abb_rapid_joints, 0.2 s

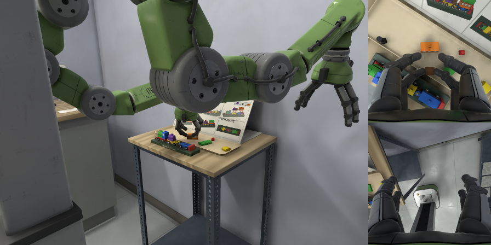R joints 13 12 62 46 126 149 -150, 592 -288 205, 14 9 -99, -19 -97 -12, 126, tips 18 -74 147, 18 74 147, -18 74 147, -18 -74 147. L joints -9 -29 69 61 134 92 -78, 544 205 55, 42 25 -87, 51 -86 1, 32, tips 18 24 147, 18 -24 147, -18 -16 145, -18 16 145. Torso joints 773. Base. Camera -179 -492 389, 67 68 -28, 70 -71 -4
T_ROB_R: MoveAbsJ [13.4,11.7,62.5,45.7,126.5,149.1,-149.6], vmax, fine, tool0;
T_ROB_R: g_MoveTo 126.1;
T_ROB_R: Set_thumb [18.4,-73.8,146.7];
T_ROB_R: Set_index [18.4,73.6,146.7];
T_ROB_R: Set_middle [-18.4,73.6,146.7];
T_ROB_R: Set_ring [-18.4,-73.6,146.7];
T_ROB_L: MoveAbsJ [-8.6,-29.4,68.9,60.9,134.2,92.2,-77.5], vmax, fine, tool0;
T_ROB_L: g_MoveTo 32.4;
T_ROB_L: Set_thumb [18.4,24.1,146.8];
T_ROB_L: Set_index [18.4,-24.2,146.9];
T_ROB_L: Set_middle [-18.4,-16.3,145.2];
T_ROB_L: Set_ring [-18.4,16.4,145.0];
Set_torso [773.0];
Set_base [0.0,0.0,0.0];

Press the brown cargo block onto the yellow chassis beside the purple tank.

T_ROB_L: MoveAbsJ [-11.0,-29.4,72.2,60.5,125.6,102.4,-70.7], vmax, fine, tool0;
T_ROB_L: g_MoveTo 32.3;
T_ROB_L: Set_index [18.4,-24.3,146.8];
T_ROB_L: Set_middle [-18.4,-0.4,138.4];
T_ROB_L: Set_ring [-18.4,0.5,138.2];
Set_base [-0.1,0.1,0.0];
